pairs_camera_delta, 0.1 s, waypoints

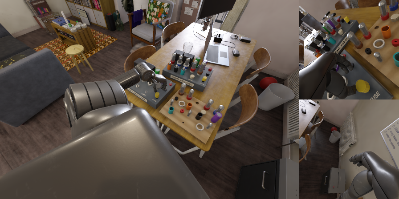R 597 39 112, 0 58 81, 85 -44 31, 96, tips 15 -12 123, 21 106 124, 4 106 125, -13 107 122, -28 104 102. L 65 -65 783, 0 58 81, -82 47 -33, 37, tips 13 -20 125, 24 -72 126, 6 -71 125, -10 -40 66, -21 -39 59. Base. Head 58 54. Camera 1451, 0 -58 -81

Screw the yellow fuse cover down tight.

R: position x=+1 y=+0 z=+1 rotation rx=+0.0 ry=-0.2 rz=+0.1 | L: position x=-12 y=+3 z=-2 rotation rx=+0.1 ry=+0.0 rz=-0.6 grip=-3 thumb thumb_x=+2 thumb_y=-3 thumb_z=-1 index index_x=+0 index_y=+0 index_z=+0 ring ring_x=+0 ring_y=+0 ring_z=+0 little little_x=+0 little_y=+0 little_z=-1 | base forward=+0 left=+0 turn_left=+0.0 | head pan=-0.3 tilt=-0.3
